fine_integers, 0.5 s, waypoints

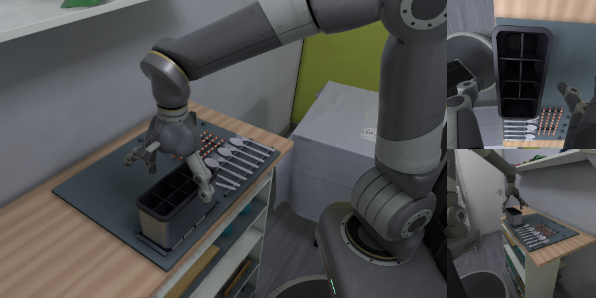R 487 -117 141, 1 -2 -100, 81 -59 2, 137, tips 0 -82 177, 30 124 157, 0 79 178, -30 125 156. Base. Camera 404 475 681, -3 -80 -60, -100 2 2
48730,-11680,14116,27819,14153,43,13727,0,-8185,17655,3034,12435,15671,0,7872,17843,-3035,12515,15639,0,0,0

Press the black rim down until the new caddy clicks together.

48530,-11677,15516,27882,14029,3,10335,0,-6876,17615,3034,12457,15648,0,5524,17828,-3034,12448,15650,-1,0,-8
